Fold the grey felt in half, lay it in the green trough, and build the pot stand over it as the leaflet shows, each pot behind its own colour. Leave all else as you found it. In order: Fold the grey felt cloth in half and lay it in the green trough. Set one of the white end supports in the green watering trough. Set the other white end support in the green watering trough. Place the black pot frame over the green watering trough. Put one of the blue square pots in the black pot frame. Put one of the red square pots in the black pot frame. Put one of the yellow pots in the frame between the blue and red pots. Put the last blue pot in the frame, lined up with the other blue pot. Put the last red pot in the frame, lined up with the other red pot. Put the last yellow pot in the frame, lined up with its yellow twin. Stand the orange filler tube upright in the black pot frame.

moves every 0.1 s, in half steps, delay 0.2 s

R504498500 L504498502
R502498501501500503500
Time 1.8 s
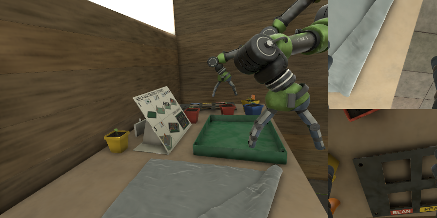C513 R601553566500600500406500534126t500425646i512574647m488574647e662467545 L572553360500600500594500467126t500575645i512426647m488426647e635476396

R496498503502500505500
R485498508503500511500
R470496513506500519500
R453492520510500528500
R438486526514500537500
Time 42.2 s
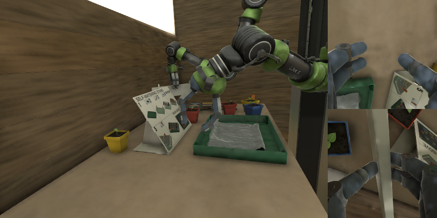C513 R518531546504599487524486404008t500488644i512513646m488513646e590513513 L518538372466594504410466529041t500529645i512472647m488472647e631519391

R649522440507526504500
R642528427506524506500
R635532412504518505500
R625538400502514505500
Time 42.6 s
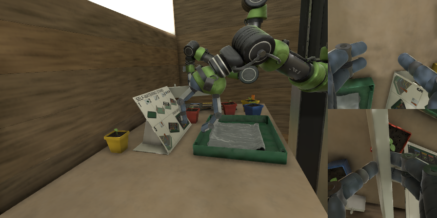C513 R543534538499600491507491401008t500488644i512513646m488513646e614518505 L518538372466594504410466529041t500529645i512472647m488472647e631519391

R618548391500512504500
R615556389495510504500
R614564398490512501500t500521489i500482492m500482492
R616568413487516500500
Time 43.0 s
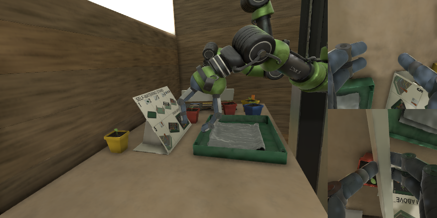C513 R567543519494600493498493400008t500488644i512513646m488513646e651514501 L518538371466594504410466529041t500529645i512472647m488472647e631519391

R615562440484522496500
R610550464484528491500
R597532489484534487500
R580518503487534486500
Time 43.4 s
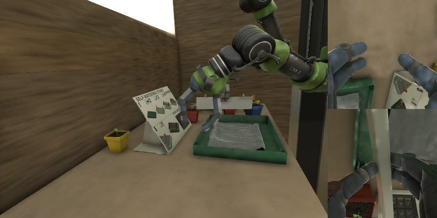C513 R584552508493599487488487402008t500488644i512513646m488513646e668506510 L518538372466594504410466529041t500529645i512472647m488472647e630519391

R560508507490532485500
R544504508493524487500
R527502505494516490500
R516500504498510492500
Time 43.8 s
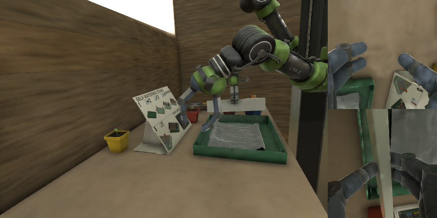C513 R598555508498598481466481408008t500488644i512513646m488513646e679499504 L519538371466594504411466529041t500529645i512472647m488472647e631519391

hold
hold
R502500501
hold
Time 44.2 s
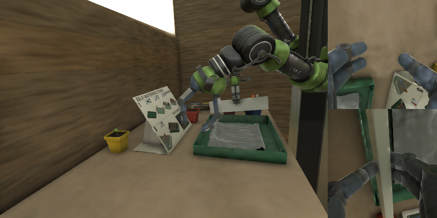C513 R600556508501598480462481410008t500488644i512513646m488513646e679499502 L518538372466594504410466529041t500529645i512472647m488472647e631519391

hold
R502502501
R502502501499500502500
R502502501
hold
R500500500
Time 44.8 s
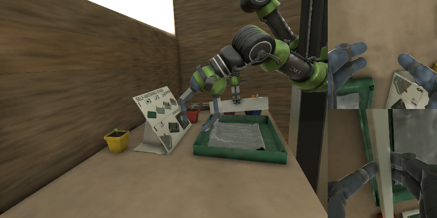C513 R600556508501598479462481410008t500488644i512513646m488513646e679499501 L518538371466594504410466529041t500529645i512472647m488472647e631519391

hold
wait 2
R502492501
R502484501
R502478501
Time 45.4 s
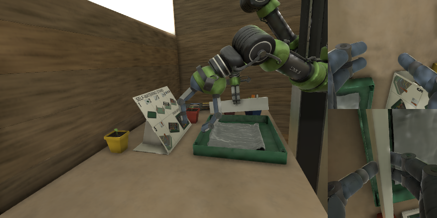C513 R600556508500598479462481410008t500488644i512513646m488513646e679499501 L518538372466594504410466529041t500529645i512472647m488472647e631519391

R502478501
hold
hold
hold
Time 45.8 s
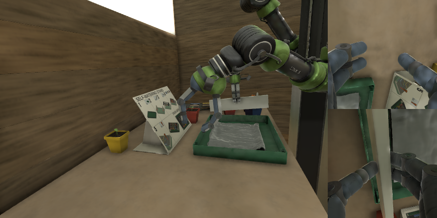C513 R600553508500598479462481410008t500488644i512513646m488513646e679499501 L518538371466594504410466529041t500529645i512472647m488472647e631519391

hold
hold
Rt500521490i500481491
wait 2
R500490500
R500484500
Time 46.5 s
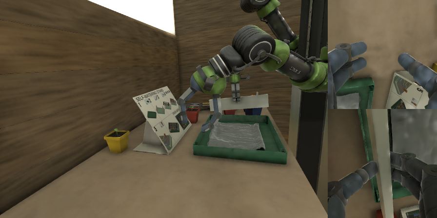C513 R600553508500598479462481410008t500487645i512513646m488513646e679499501 L518538371466594504410466529041t500529645i512472647m488472647e631519391

R502478501
R502480501
R502484501
hold
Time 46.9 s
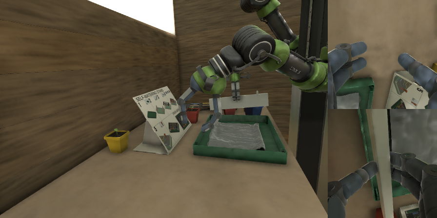C513 R600550508500598479462481410008t500487645i512513646m488513646e679499501 L518538372466594504410466529041t500529645i512472647m488472647e631519391

hold
hold
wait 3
R503516499499500502500
R505534498500502504500
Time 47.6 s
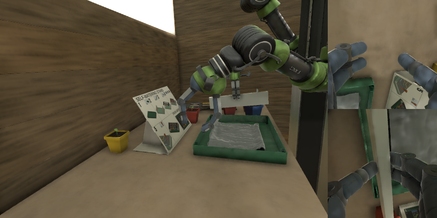C513 R600549508500598479462481410008t500487645i512513646m488513646e679499501 L518538372466594504410466529041t500529645i512472647m488472647e631519391

R506554497499502506500
R506558497500502509500
R504548497
R503534499
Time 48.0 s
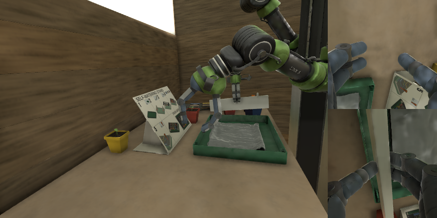C513 R600555508498598479462480410008t500487645i512513646m488513646e680498501 L518538371466594504410466529041t500529645i512472647m488472647e631519391

R502522501
R502518501
R502514501
R502512501
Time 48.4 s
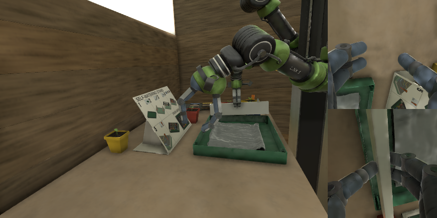C513 R601561508496598479462479410008t500487645i512513646m488513646e682497501 L518538372466594504410466529041t500529645i512472647m488472647e631519391

R499510502
R496508503
hold
hold
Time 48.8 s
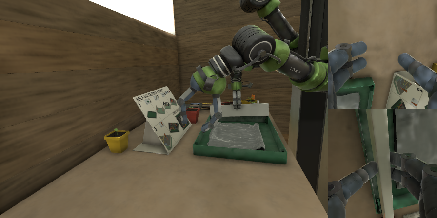C513 R601563508496598479462479410008t500487645i512513646m488513646e682497501 L518538371466594504411466529041t500529645i512472647m488472647e631519391

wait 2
R499498502
R497498501
R497502501502500501500
R499504502
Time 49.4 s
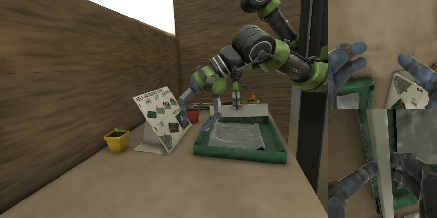C513 R600564508496598479462479410008t500487645i512513646m488513646e681497501 L518538372466594504410466529041t500529645i512472647m488472647e631519391

R502508501504500502500
R503510499503500504500
R505512498502500505500
R505512498502500505500
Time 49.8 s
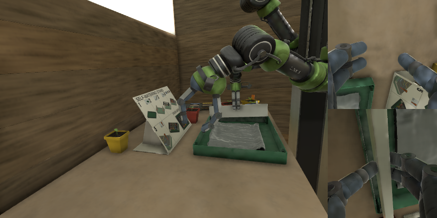C513 R600565508495598480462480410008t500487645i512513646m488513646e682497502 L518538371466594504411466529041t500529645i512472647m488472647e631519391

hold
hold
hold
R502500501
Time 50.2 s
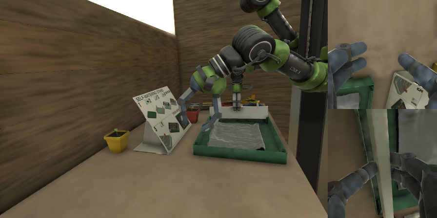C513 R600566508493598481462480410008t500487645i512513646m488513646e683496504 L518538372466594504411466529041t500529645i512472647m488472647e631519391

hold
R502502501
R500506500
R500512500
R500520500
